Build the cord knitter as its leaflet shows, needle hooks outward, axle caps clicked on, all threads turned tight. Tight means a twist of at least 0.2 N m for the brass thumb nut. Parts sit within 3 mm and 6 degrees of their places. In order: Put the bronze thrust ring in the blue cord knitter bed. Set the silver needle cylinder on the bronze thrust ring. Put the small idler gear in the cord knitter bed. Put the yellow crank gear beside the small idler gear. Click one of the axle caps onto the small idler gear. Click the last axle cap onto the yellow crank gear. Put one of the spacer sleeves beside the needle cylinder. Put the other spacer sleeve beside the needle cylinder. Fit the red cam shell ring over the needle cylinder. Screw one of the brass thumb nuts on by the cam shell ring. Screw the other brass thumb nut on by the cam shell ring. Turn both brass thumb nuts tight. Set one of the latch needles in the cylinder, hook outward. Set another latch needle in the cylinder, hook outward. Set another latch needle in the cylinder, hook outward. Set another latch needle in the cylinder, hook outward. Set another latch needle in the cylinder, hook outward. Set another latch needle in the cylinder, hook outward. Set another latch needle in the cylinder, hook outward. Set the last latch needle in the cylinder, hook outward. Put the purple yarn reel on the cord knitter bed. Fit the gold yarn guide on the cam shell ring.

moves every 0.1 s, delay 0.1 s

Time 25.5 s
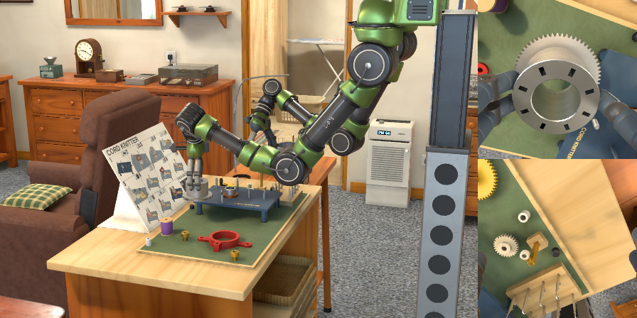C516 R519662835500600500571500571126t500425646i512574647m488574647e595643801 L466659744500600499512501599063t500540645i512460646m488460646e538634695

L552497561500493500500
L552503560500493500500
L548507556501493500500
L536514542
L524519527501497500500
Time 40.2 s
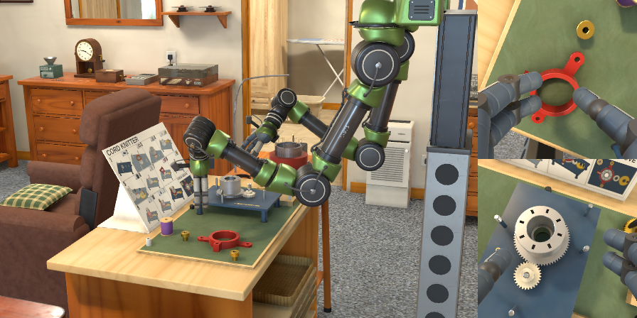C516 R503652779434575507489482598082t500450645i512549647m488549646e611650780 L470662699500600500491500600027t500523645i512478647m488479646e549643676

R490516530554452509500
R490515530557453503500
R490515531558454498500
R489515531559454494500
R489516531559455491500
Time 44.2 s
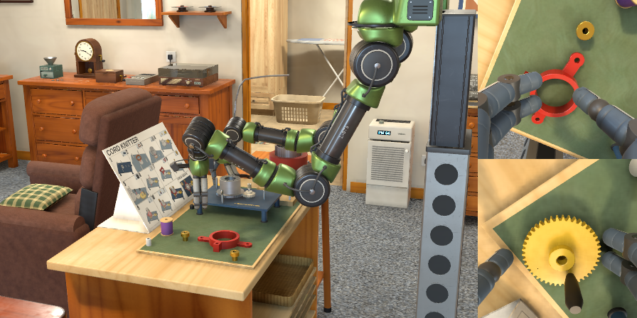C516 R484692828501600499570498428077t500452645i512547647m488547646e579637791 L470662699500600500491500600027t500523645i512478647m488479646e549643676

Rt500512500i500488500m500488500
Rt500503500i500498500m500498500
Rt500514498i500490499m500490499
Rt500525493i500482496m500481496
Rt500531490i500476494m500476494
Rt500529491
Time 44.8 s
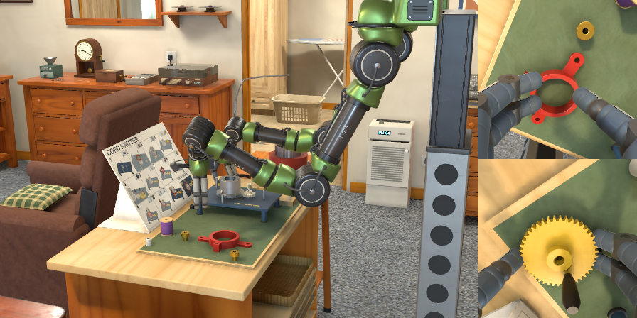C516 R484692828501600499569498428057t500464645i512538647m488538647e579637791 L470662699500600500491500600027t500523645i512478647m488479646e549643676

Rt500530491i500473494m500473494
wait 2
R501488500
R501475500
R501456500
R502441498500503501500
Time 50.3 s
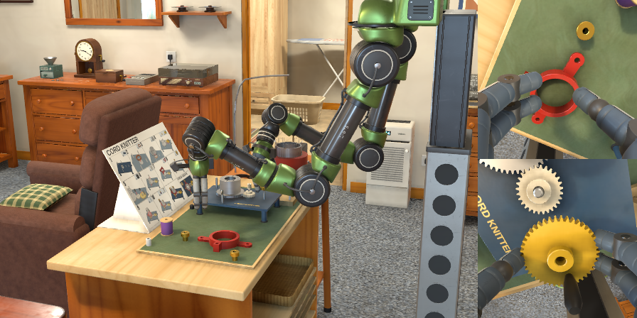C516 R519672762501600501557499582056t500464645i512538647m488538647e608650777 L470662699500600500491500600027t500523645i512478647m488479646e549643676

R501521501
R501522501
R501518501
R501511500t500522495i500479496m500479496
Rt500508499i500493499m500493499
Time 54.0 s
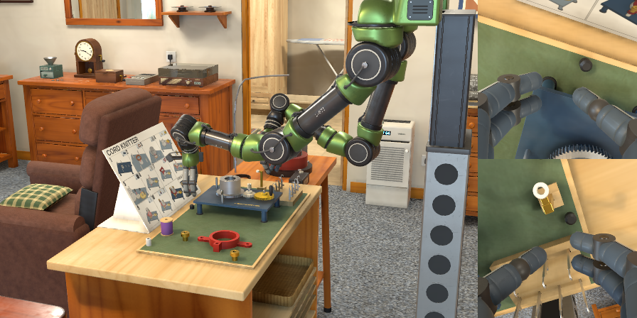C516 R528675817502600502557497582016t500485643i512517645m488518645e607649788 L458677770500600495515504599027t500523645i512478647m488479646e530622708

R503522508t500492503 L498513517
hold
hold
hold
hold
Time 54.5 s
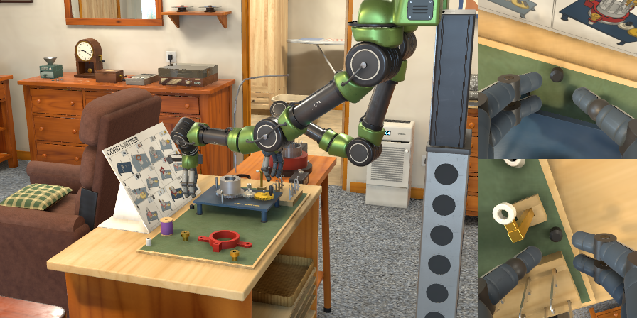C516 R529681821503600504557496582028t500477646i512521647m488521646e608649789 L457681777500600496517504599027t500523645i512478647m488479646e526614715

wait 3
R500498498 L501499498
hold
R500499498 L501499498
L501499498
hold
hold
L501506498
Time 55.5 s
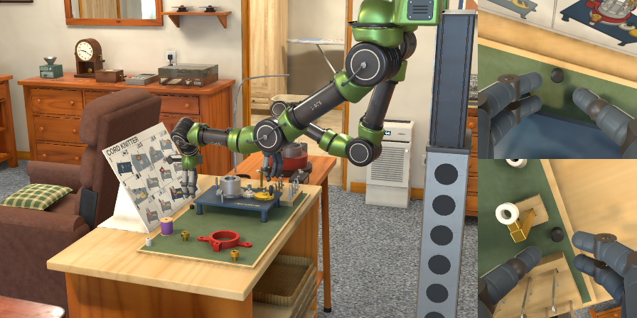C516 R529681820503600504557495582028t500477646i512521647m488521646e608649789 L457681777499600496517504599027t500523645i512478647m488479646e526614714

L501513498
L502520499
L501522499
L501521499
L501518499
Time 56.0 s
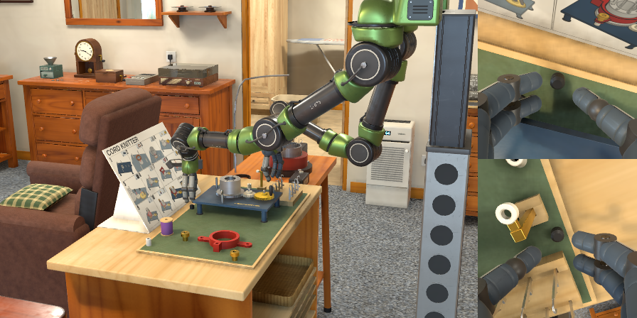C516 R529681820503600504557495582028t500477646i512521647m488521646e608649789 L457688777500600495517505599027t500523645i512478647m488479646e525612715

L502513499
L502509499
hold
hold
hold
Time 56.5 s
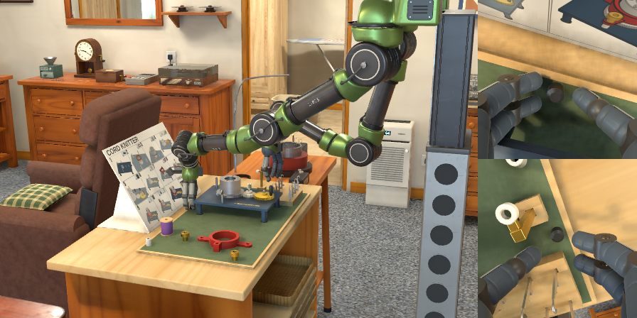C516 R529681820503600504557495582028t500477646i512521647m488521646e608649789 L457692777500600496517504599027t500523645i512478647m488479646e523610716

Lt500496500i500505500m500503500
Lt500495500m500504500
Lt500495500i500506500
Lt500495500i500506500m500504501
Lt500495500i500506500m500504501
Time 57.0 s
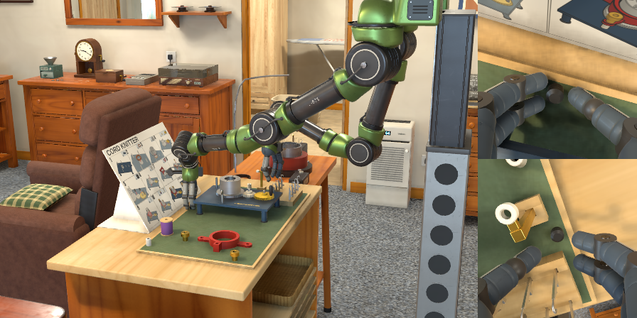C516 R529681820503600504557496582028t500477646i512521647m488521646e608649789 L457692777499600496517504599017t500517645i512484647m488483646e523610716

Lt500495500i500506500m500505500
Lt500495500i500506500m500506500
Lt500495500i500506500m500506500
Lt500500499i500506500m500501500
Lt500497498i500503498m500503498
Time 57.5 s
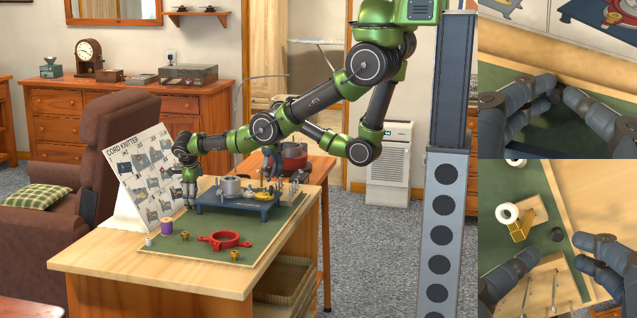C516 R529681820503600504557496582028t500477646i512521647m488521646e608649789 L457692777499600496517504599007t500513646i512491648m488487648e523610716

Lt500493497i500504497m500505497
Lt500494498i500502498m500504498
Lt500495499i500501499m500502499
Lt500496499i500502499m500503499
hold
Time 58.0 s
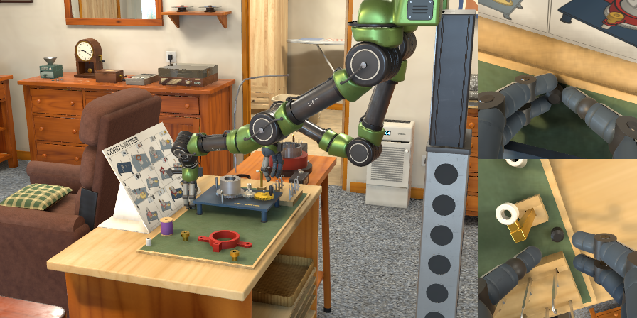C516 R529681820503600504557496582028t500477646i512521647m488521646e608649789 L457692777500600496517504599006t500512645i512491647m488487647e523610716

Lm500504499
hold
hold
hold
Li500503499m500505498
L502498498
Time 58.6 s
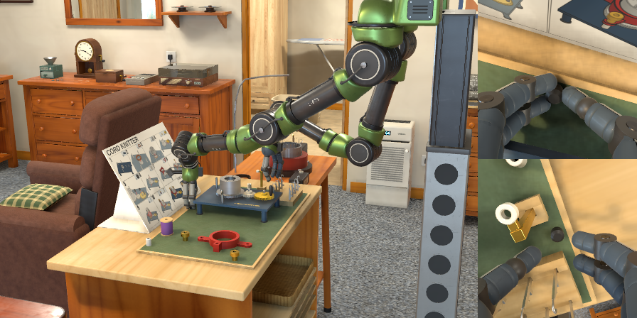C516 R529681820503600504557496582028t500477646i512521647m488521646e608649789 L457692777500600496517504599006t500512645i512491647m488487647e523610716

hold
Lt500495498
L502498498
hold
hold
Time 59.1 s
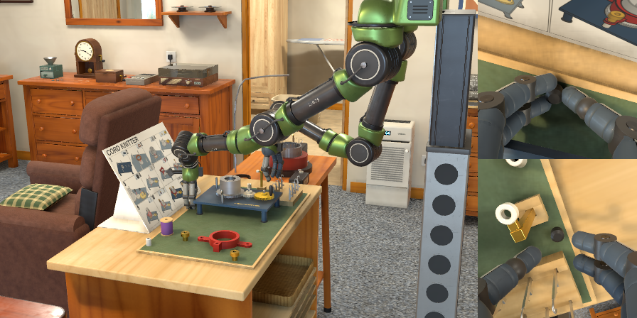C516 R529681820503600504557496582028t500477646i512521647m488521646e608649789 L457692777500600496517504599006t500512645i512491647m488487647e524610716

hold
L502489499i500504499
L502478499
L502460499
L503446498
L507434498500501500500
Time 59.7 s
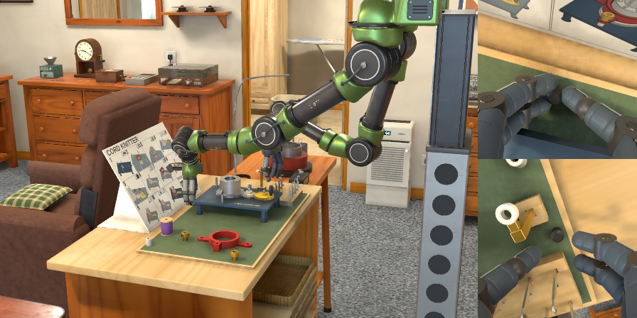C516 R529681820503600504557496582028t500477646i512521647m488521646e608649789 L457685777499600496517504599006t500512645i512491647m488487647e527615714

L514430496500503500500
L529435494500506500500
L545445491500509500500
L560459489500512499500
L570471488499514499500
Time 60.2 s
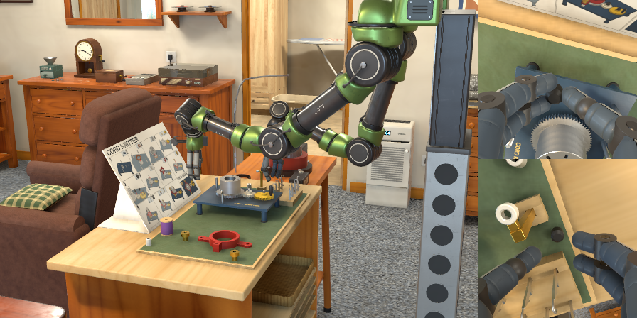C516 R529681820503600504557496582028t500477646i512521647m488521646e608649789 L465661775498600496523504597006t500512645i512491647m488487647e534624711

L575479487499515499500
L577484487499515499500
L576492487500515499500
L573502487500515499500
L560522489500512499500
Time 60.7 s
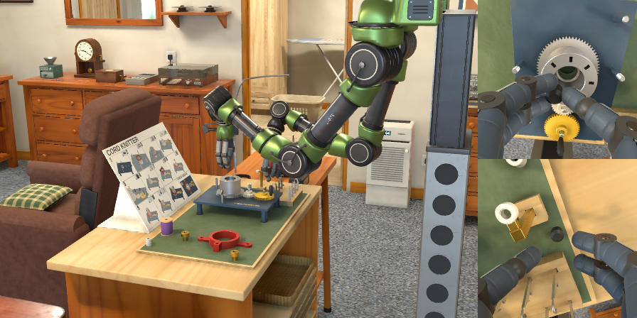C516 R529681820503600504557496582028t500477646i512521647m488521646e608649789 L490654771498600496539504592006t500512645i512491647m488487647e546634708

L544538492499509499500
L526543495
R500499499 L513538497
L505525498500501500500
hold
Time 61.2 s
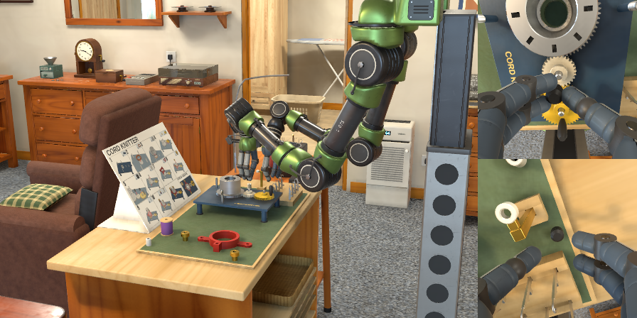C516 R529681820503600504557496582028t500477646i512521647m488521646e608649789 L507666768498600496549505587006t500512645i512491647m488487647e559642701

L501505499
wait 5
L500500500
hold
L500500500
hold
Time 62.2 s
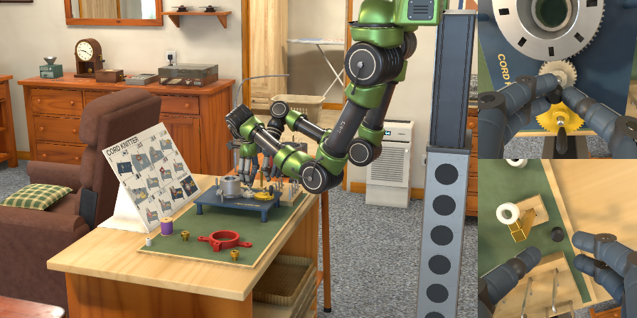C516 R529681820503600504557496582028t500477646i512521647m488521646e608649789 L507669768498600496550505587006t500512645i512491647m488487647e559643700

hold
L500502500
L499505501
L499508501
L500508500
L501508499
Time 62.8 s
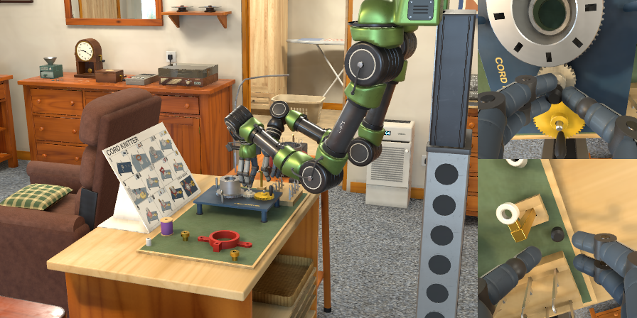C516 R529681820503600504557496582028t500477646i512521647m488521646e608649789 L507671769498600496550505587006t500512645i512491647m488487647e559643700

L501508499
L501506499
L501505499t500496499i500503499m500504499
L501503499t500499500i500501500m500501500
Lt500501500i500499500m500499500
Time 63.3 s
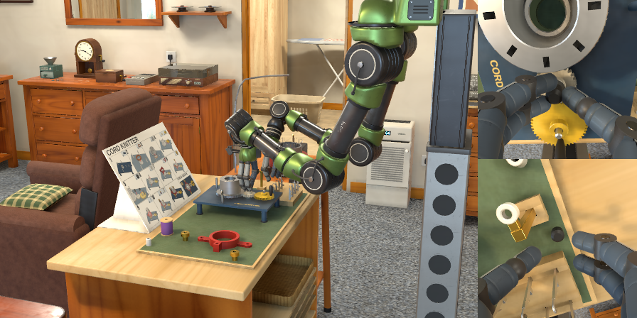C516 R529681820503600504557496582028t500477646i512521647m488521646e608649789 L507673769498600496550505587006t500512645i512491647m488487647e560643700

Lt500502500i500498500m500498500
Lt500503500i500496500m500497500
Lt500504500i500495500m500496500
Lt500504500i500491500m500495500
Lt500503500i500494500m500498500
Lt500502500
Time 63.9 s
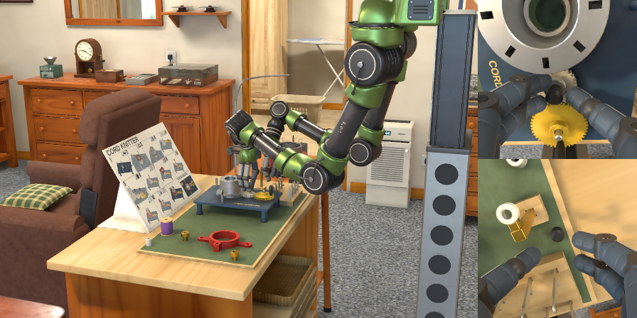C516 R529681820503600504557496582028t500477646i512521647m488521646e608649789 L507674769498600496550505587016t500517646i512485647m488483647e560643700

hold
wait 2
L500495499
L500490499
L500486499
L500485497
